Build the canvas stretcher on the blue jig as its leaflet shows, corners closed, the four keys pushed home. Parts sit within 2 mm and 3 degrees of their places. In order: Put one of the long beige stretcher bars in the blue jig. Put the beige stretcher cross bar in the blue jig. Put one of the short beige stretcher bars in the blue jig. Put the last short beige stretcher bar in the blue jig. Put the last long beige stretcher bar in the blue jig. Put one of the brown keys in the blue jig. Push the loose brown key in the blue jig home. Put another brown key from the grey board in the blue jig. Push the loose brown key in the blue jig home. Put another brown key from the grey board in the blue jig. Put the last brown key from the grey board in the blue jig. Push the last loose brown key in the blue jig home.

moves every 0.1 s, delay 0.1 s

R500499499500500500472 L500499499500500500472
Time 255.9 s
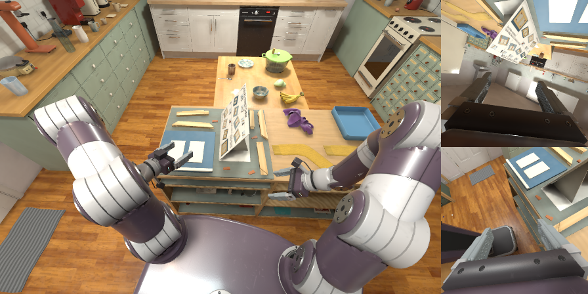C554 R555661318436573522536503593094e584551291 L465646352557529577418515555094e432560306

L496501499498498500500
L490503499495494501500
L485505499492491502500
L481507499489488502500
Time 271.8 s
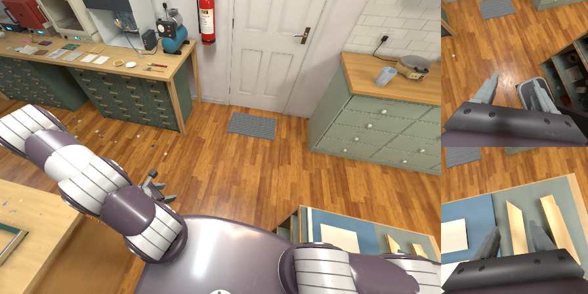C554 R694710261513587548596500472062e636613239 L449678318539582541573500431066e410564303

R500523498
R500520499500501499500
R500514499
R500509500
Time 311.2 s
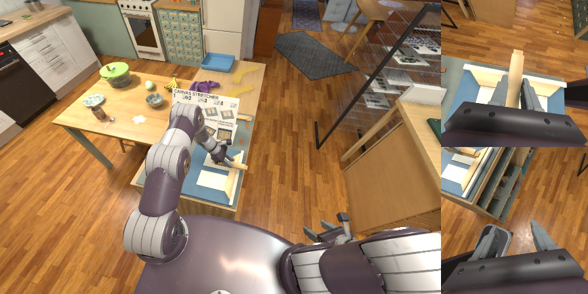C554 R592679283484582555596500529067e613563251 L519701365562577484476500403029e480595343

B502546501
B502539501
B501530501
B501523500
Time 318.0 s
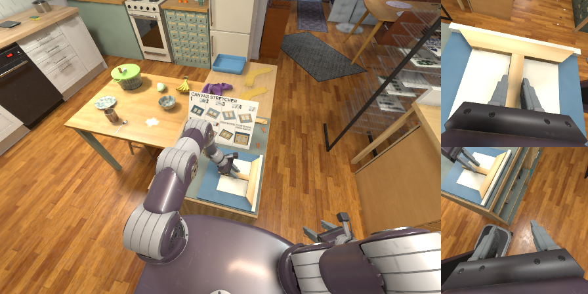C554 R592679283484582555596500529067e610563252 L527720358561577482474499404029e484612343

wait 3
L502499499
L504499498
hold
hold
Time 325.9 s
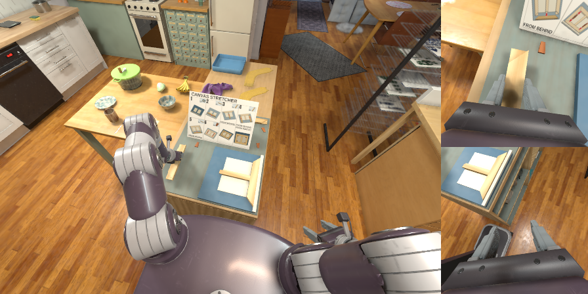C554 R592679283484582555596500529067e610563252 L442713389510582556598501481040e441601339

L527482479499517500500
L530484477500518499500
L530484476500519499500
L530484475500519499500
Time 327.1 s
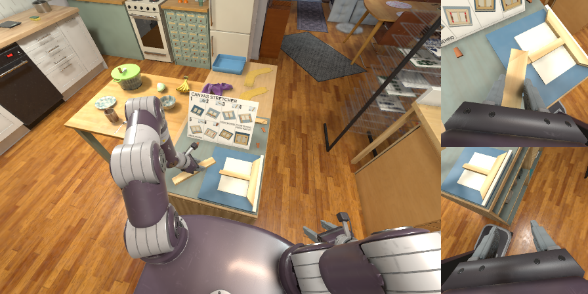C554 R592679284484582555596500529067e610563252 L480698359547583531554501416040e452581335

L529505474500519500500
L529508474500519500500
L528510474500519499500
L528513475500519499500e521514507
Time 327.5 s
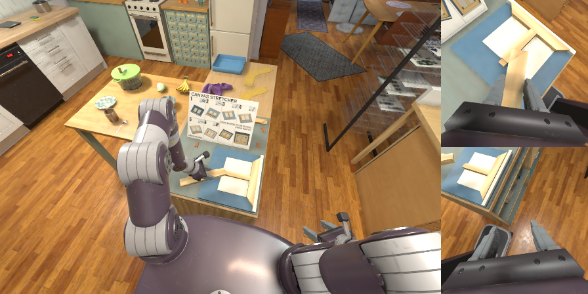C554 R592679284484582555596500529067e610563252 L493701348554582516527501404040e460583336

L528515474500518500500e524516507
L527515474500518500500e525516505
L526515474500518499500
L525515475500518499500
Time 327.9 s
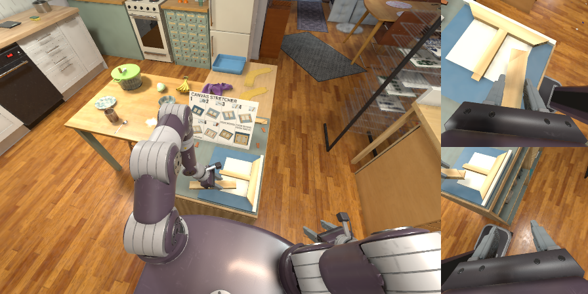C554 R592680284484582555596500529067e610563252 L505708337557582500499501400040e470590338

L523513478500516500500
L517510483500512500500
L511506488500508500500
L506503493500505500500
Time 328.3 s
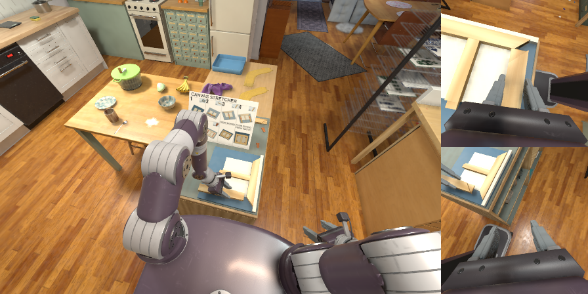C554 R592680284484582555596500529067e610563252 L514713329556582487478500403040e481596338

L503501496
hold
hold
hold
hold
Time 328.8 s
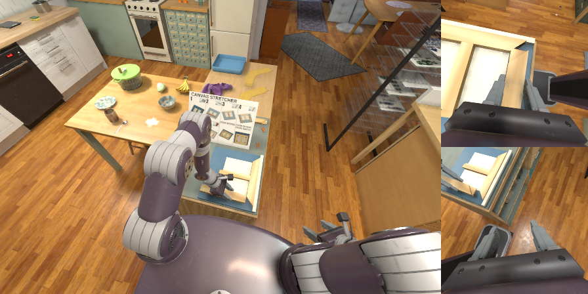C554 R592680284484582555596500529067e610563252 L516714327555582486475500403040e483597337

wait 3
L498499499
hold
hold
L499499500500501500500
hold
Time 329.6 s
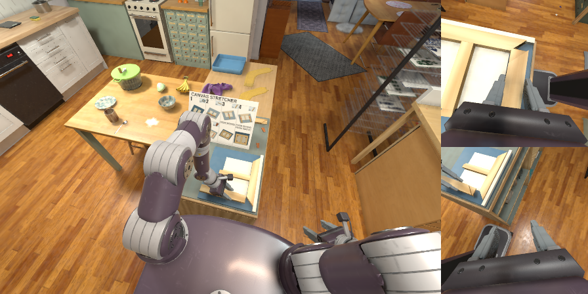C554 R592680284484582555596500529067e610563252 L516714327555582486475500403040e483597337

L499501499
L498508499499499499500
L497514500
L498514501
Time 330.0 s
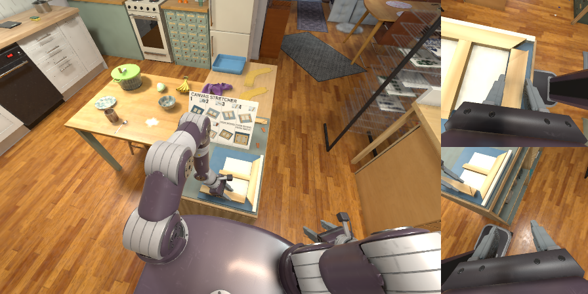C554 R592680284484582555596500529067e610563252 L515717328556581485475499403040e483599338

L500511499500499500500
L504506497
L508502497
L508501497
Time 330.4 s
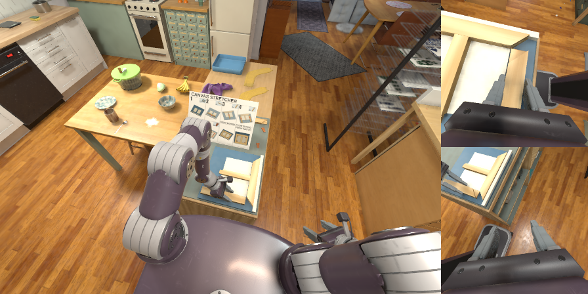C554 R592680284484582555596500529067e610563252 L517721327556581485475499403040e483605338

L505501498
L502501498
hold
L500501499
hold
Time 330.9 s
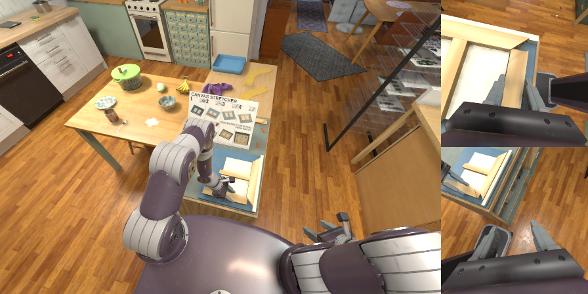C554 R592680284484582555596500529067e610563252 L519721327556581485475499403040e486604338

hold
L505500498
L511499496
L513499496
L512499497
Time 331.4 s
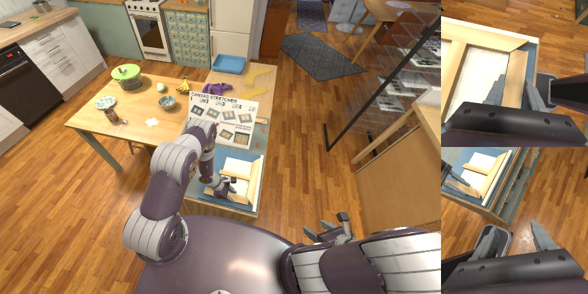C554 R592679284484582555596500529067e610563252 L521721326556581485475499403040e488604337

L509499497
L507499498
L505499498
L503499499
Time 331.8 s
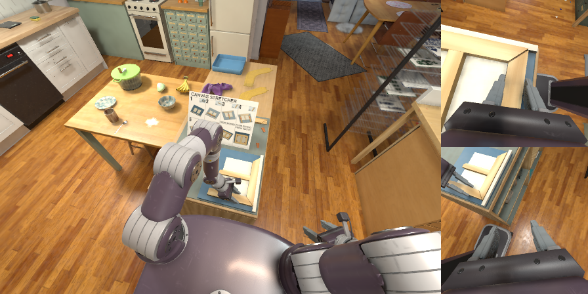C554 R592680284484582555596500529067e610563252 L525721325556582485475499403040e492604335

hold
hold
L500499499
hold
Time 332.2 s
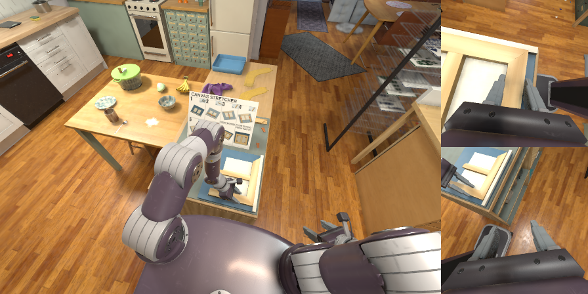C554 R592679284484582555596500529067e610563252 L526721325556582485475499403040e494604335

hold
R509504496500504500500 L499499499500499499500
R520510493500508500500 L499499500
R530515490500512500500
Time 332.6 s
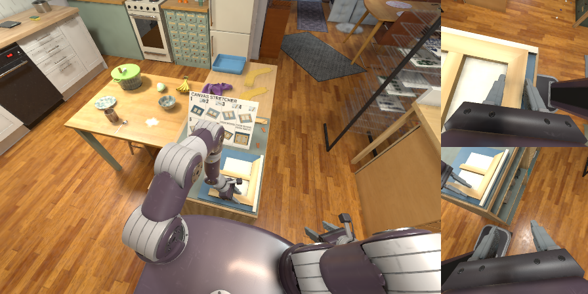C554 R595681283486582556597500525067e611564251 L526721325556581486476499403040e494604334

R537518488500514500500 L499499499
R539519487500515500500 L498499499
R540519487500516499500 L498499499500500500515
R536517488500515499500 L499499499500500500513
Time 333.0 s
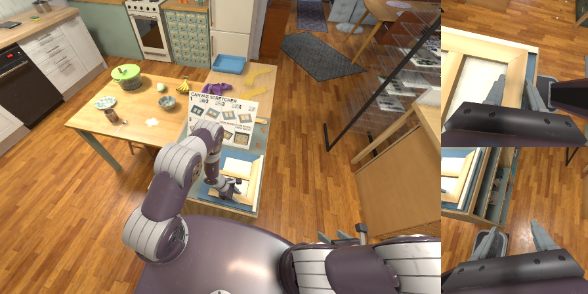C554 R611690278497582558600501504067e617572245 L526721325556581486476499403040e493604335

R531515490499513499500 L499497500
R522510492499509499500 L498486500
R513506495500506499500 L497474500500499500513
R506502497 L489469502500496500500
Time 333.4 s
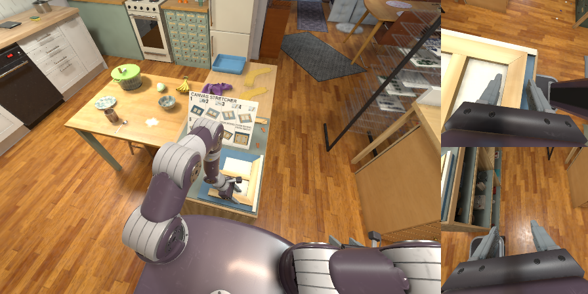C554 R623696274507582557599500488067e620578241 L526716325556581486477499403053e492602334

L478469506500493500500
L466474510500488500500
L456481513499484500500
L451483515499483500500
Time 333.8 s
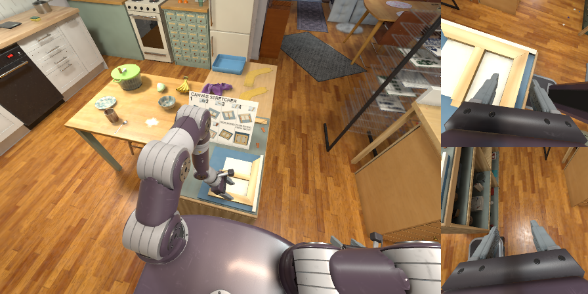C554 R624696274508582557599500486067e621579241 L514704329558582495491500400066e483589335

L451483513500483500500
L450483509500482501500
Re499500500 L450483505500482501500e452484493
L450483499500482501500
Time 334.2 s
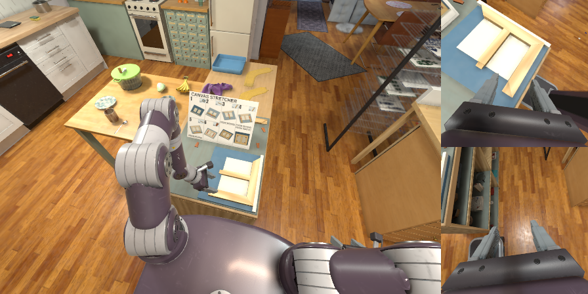C554 R625697274508582557599500486067e621580240 L494696334557581510518500402066e462581333

L451484494500482501500
L452484488500482500500
L452483483500482500500
L453483478499482501500
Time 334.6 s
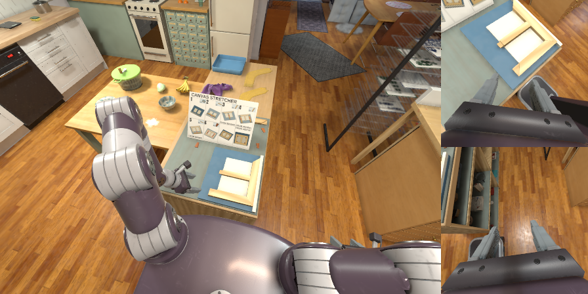C554 R625697274508582557599500486067e621580241 L473690331552581526544500410066e441575326

L455484475499482501500
L458485476499483501500
L463487478499486501500
L472491483499489500500
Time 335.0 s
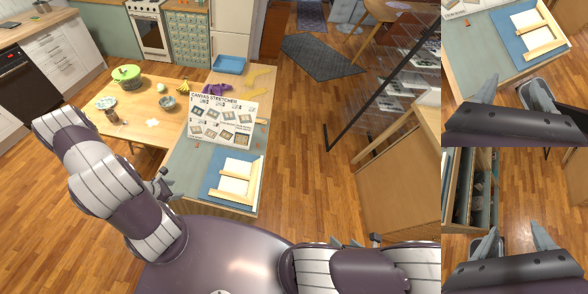C554 R625697274508582557599500486067e621580241 L455682322543582538566500425066e423568308

L482494489499493500500
L491497496
hold
hold
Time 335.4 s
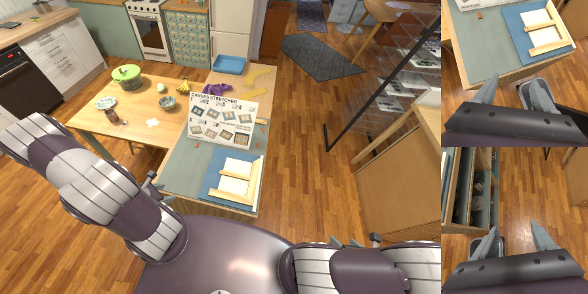C554 R625697274508582557599500486067e621580241 L448680318540582542572500431066e417564298

hold
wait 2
B500499501
B499497505
B498493511
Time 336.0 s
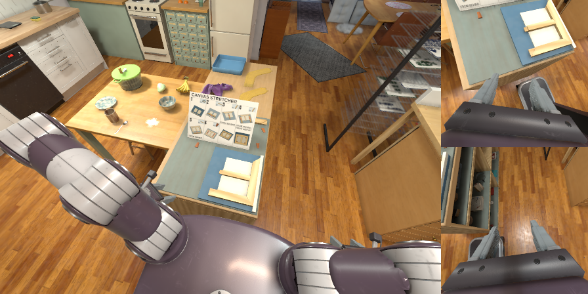C554 R625697274508582557599500486067e621580241 L448680318540582541572500431066e417564298

B497489516
B497486522
B496483528
B495479533
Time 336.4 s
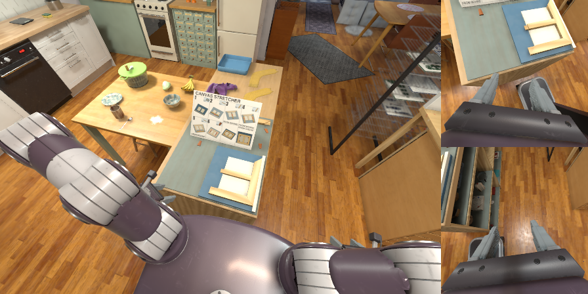C554 R625697274508582557599500486067e622580241 L448680318540582541572500431066e417564298

B494475538
B494472543
B493469548
B493466552
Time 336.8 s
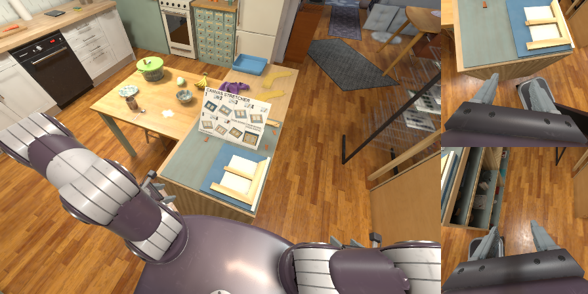C554 R625697274508582557599500486067e622580241 L448680318540582541572500431066e418564298

B492464557
B492462561
L500500500 B492458565
R501500500 B491456567
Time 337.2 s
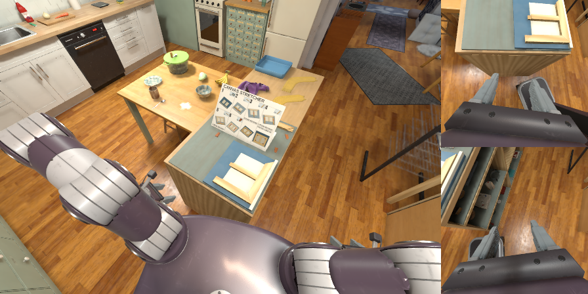C554 R625697274508582557599500486067e621580241 L448680318540582541572500431066e417564298

B491453572
B491452575
B491451576
L500500501500499500500 B490448580
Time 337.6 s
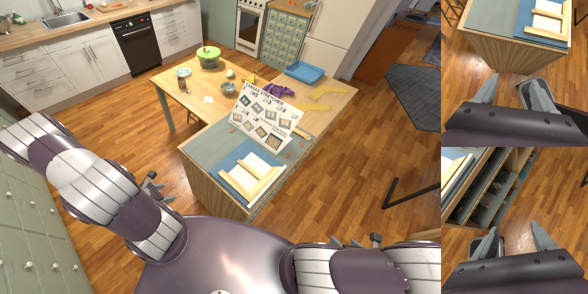C554 R625697274508582557599500486067e621580241 L448680318540582541572500431066e417564299

B490448580
B490447581
B490446583
B490445585
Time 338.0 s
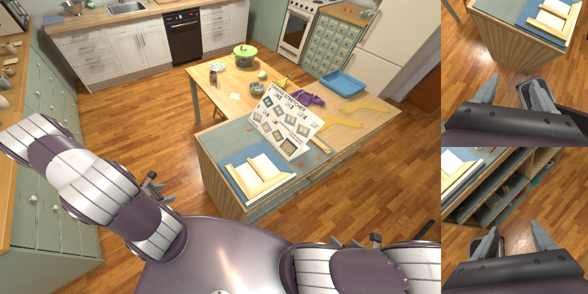C554 R625697274508582557599500486067e621580241 L448680318540582542573500431066e417565298

B490446584
B490445585
B491447583
B491447582
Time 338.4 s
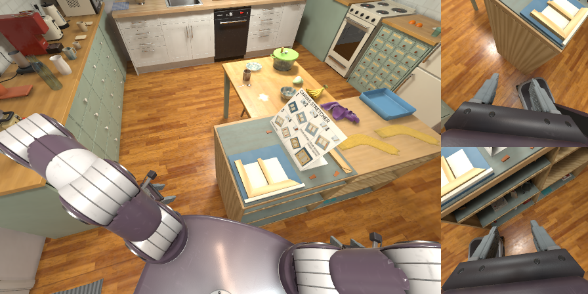C554 R625697274508582557599500486067e621580242 L448680318540582542573500431066e417565298

B490448581
B490449579
B490450578
B491451576
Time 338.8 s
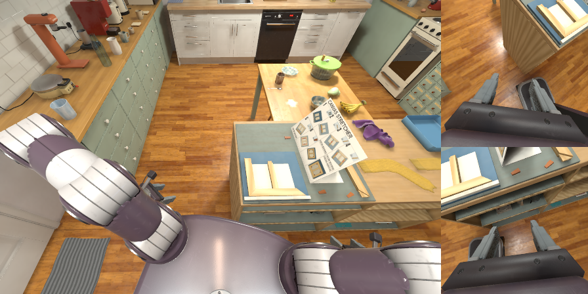C554 R625697274508582557599500486067e621580241 L448680318540582542573500431066e417565298

B491453572
B491455569
B492458566
B492460562
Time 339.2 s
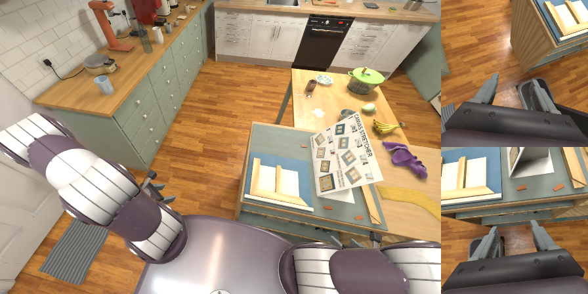C554 R625697274508582557599500486067e621580241 L448680318540582542573500431066e417565298

B492463558
B493465554
B493468549
B493471545
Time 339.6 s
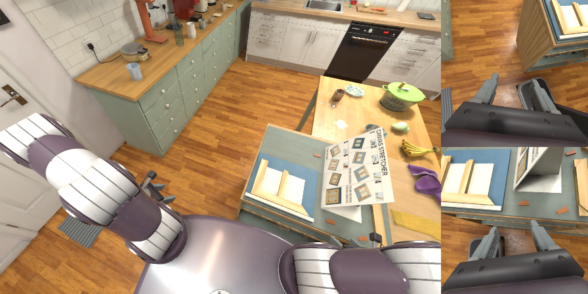C554 R625697274508582557599500486067e621580241 L448680318540582542573500431066e417565298

B494474541
B495477536
B496481530
B497485523
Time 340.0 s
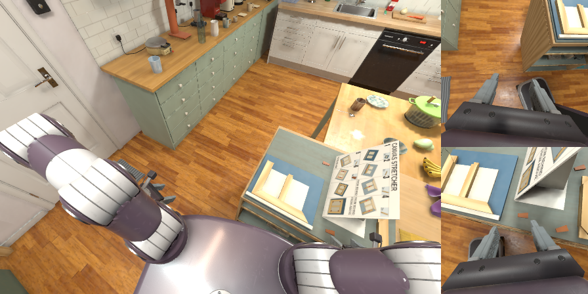C554 R625697274508582557599500486067e621580241 L448680318539582542573500431066e417565298

B497488518
B498492513
B499496508
hold
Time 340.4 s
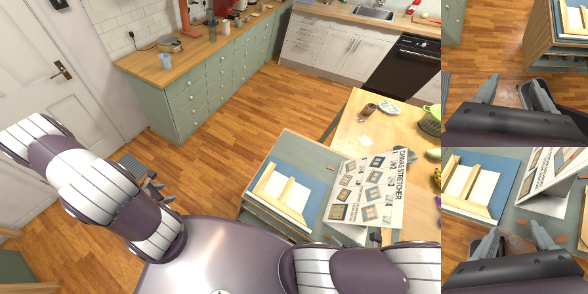C554 R624697274508582557599500486067e621580241 L448680318539582542573500431066e416565298

hold
hold
hold
hold
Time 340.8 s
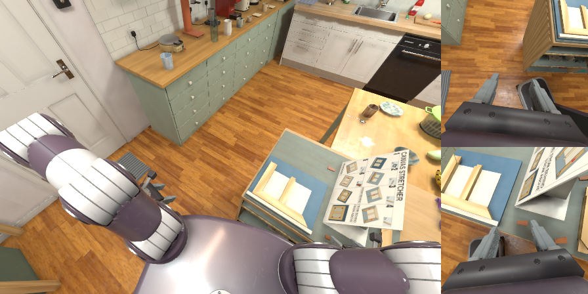C554 R625697274508582557599500486067e621580241 L448680318540582542573500431066e417565298

R513501494500502500500
R527503487500505500500
R538506484500507500500
R547507484500509500500
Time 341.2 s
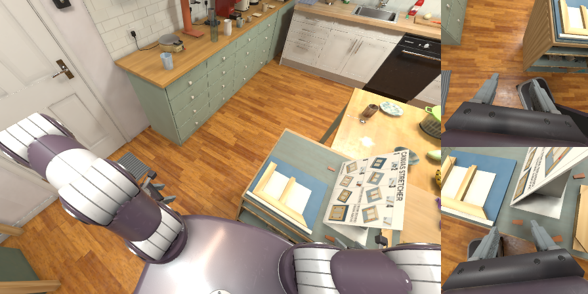C554 R631698271510582557598500482067e622581239 L448680318540582542573500431066e417565298

R551508486500510500500
R553510490500510500500
R553511496499510499500
R552511501499510499500
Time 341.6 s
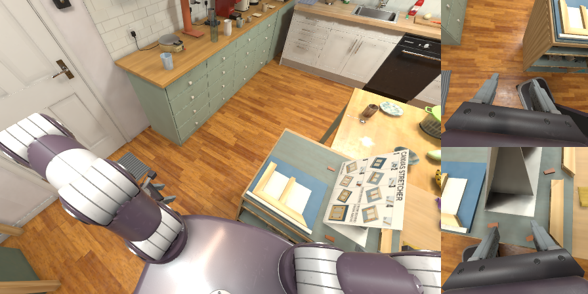C554 R652702265517582555595501469067e627587236 L448680318540582542573500431066e417565298

R551512507500510499500
R551513511500510499500
R547513514500509499500
R543512516500508499500
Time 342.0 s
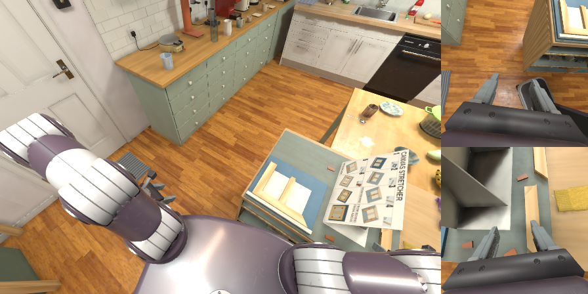C554 R675709268525582552590501456067e632597240 L448680318540582542573500431066e417565298

R533509515500507499500
R521506511500505499500
R512503507500503498500
R506501504
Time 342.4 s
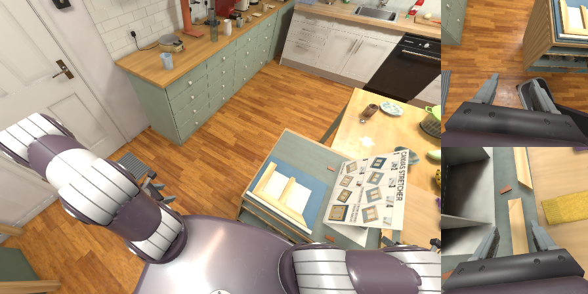C554 R689714273529582549585501447067e635607245 L448680318539582542573500431066e416565298

hold
hold
R500499500
hold
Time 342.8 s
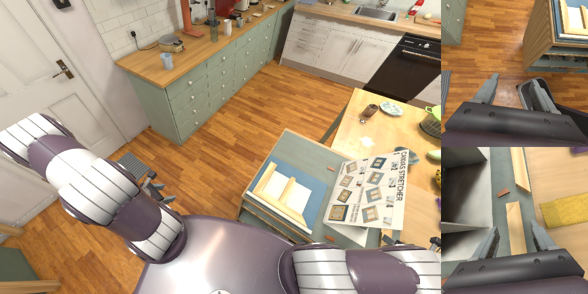C554 R691714274531582549584500446067e635609246 L448680318539582542573500431066e417565298

hold
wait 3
R498498500
hold
hold
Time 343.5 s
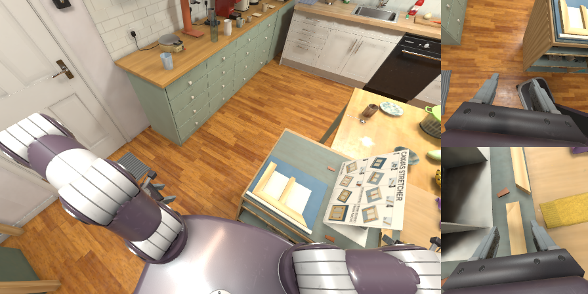C554 R691714274531582549584500446067e635609246 L448680318539582542573500431066e417565298

hold
R500508503499501501496
R501518505
R501522504499501500500
R501520503
